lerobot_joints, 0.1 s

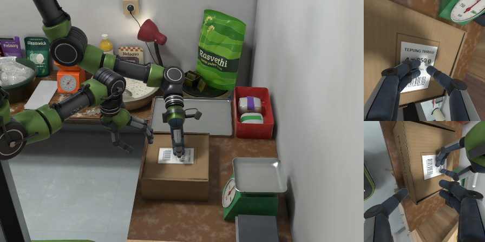R joints -46 -3 98 3 -96 50, 406 36 161, 60 -3 -80, 80 -5 60, 62, tips 0 -42 145, 12 37 147, -12 38 147. L joints -2 11 65 65 -77 76, 530 53 111, 8 -39 -92, 2 -92 39, 11, tips 0 13 146, 12 -16 148, -12 -15 148. Torso joints 829. Base. Camera 516 -1112 1098, 2 80 -60, 100 -2 0
{"right_j1.pos": -46.4, "right_j2.pos": -3.5, "right_j3.pos": 97.8, "right_j4.pos": 2.7, "right_j5.pos": -96.1, "right_j6.pos": 50.0, "right_grip.pos": 49, "right_thumb_x.pos": 0.0, "right_thumb_y.pos": -41.6, "right_thumb_z.pos": 145.0, "right_index_x.pos": 11.5, "right_index_y.pos": 37.4, "right_index_z.pos": 146.8, "right_middle_x.pos": -11.5, "right_middle_y.pos": 37.8, "right_middle_z.pos": 146.8, "left_j1.pos": -2.2, "left_j2.pos": 10.7, "left_j3.pos": 65.2, "left_j4.pos": 64.9, "left_j5.pos": -77.5, "left_j6.pos": 75.7, "left_grip.pos": 9, "left_thumb_x.pos": 0.0, "left_thumb_y.pos": 12.8, "left_thumb_z.pos": 145.7, "left_index_x.pos": 11.5, "left_index_y.pos": -16.0, "left_index_z.pos": 148.3, "left_middle_x.pos": -11.5, "left_middle_y.pos": -14.7, "left_middle_z.pos": 148.0, "t1.pos": 829.0, "forward.pos": 0.0, "left.pos": 0.0, "turn_left.pos": 0.0}

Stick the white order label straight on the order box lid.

{"right_j1.pos": -42.6, "right_j2.pos": -9.2, "right_j3.pos": 111.0, "right_j4.pos": 4.5, "right_j5.pos": -104.9, "right_j6.pos": 47.5, "right_grip.pos": 49, "right_thumb_x.pos": 0.0, "right_thumb_y.pos": -39.7, "right_thumb_z.pos": 145.5, "right_index_x.pos": 11.5, "right_index_y.pos": 37.8, "right_index_z.pos": 146.8, "right_middle_x.pos": -11.5, "right_middle_y.pos": 37.7, "right_middle_z.pos": 146.8, "left_j1.pos": -2.0, "left_j2.pos": 6.6, "left_j3.pos": 69.1, "left_j4.pos": 64.8, "left_j5.pos": -77.9, "left_j6.pos": 76.0, "left_grip.pos": 19, "left_thumb_x.pos": 0.0, "left_thumb_y.pos": 13.1, "left_thumb_z.pos": 145.8, "left_index_x.pos": 11.5, "left_index_y.pos": -19.0, "left_index_z.pos": 148.3, "left_middle_x.pos": -11.5, "left_middle_y.pos": -37.5, "left_middle_z.pos": 152.4, "t1.pos": 828.5, "forward.pos": -0.1, "left.pos": 0.1, "turn_left.pos": 0.0}
